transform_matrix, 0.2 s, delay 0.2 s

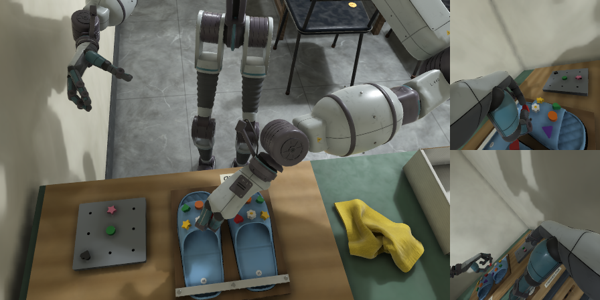R 333 -326 161, 54 81 -25, 84 -53 9, 119, tips 21 -14 152, 30 130 154, 6 130 155. L 665 9 115, 15 -28 -95, -83 49 -27, 5, tips 24 -38 133, 27 -73 136, 9 -55 79. Base. Camera 979 39 875, -56 -2 -83, -10 99 4
right matrix: 0.056 0.843 0.535 0.333 0.258 -0.530 0.808 -0.326 0.965 0.093 -0.247 0.161; gripper: 0.119; thumb: 0.021 -0.014 0.152; index: 0.030 0.130 0.154; middle: 0.006 0.130 0.155
left matrix: -0.537 -0.830 0.148 0.665 -0.828 0.486 -0.279 0.009 0.160 -0.272 -0.949 0.115; gripper: 0.005; thumb: 0.024 -0.038 0.133; index: 0.027 -0.073 0.136; middle: 0.009 -0.055 0.079
base: 0.000 0.000 0.000

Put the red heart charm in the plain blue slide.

right matrix: 0.057 0.843 0.535 0.333 0.258 -0.530 0.808 -0.327 0.965 0.092 -0.247 0.160
left matrix: -0.582 -0.801 0.144 0.663 -0.795 0.522 -0.310 0.021 0.173 -0.295 -0.940 0.096; gripper: 0.000; thumb: 0.025 -0.044 0.131; index: 0.028 -0.067 0.133; middle: 0.009 -0.055 0.078
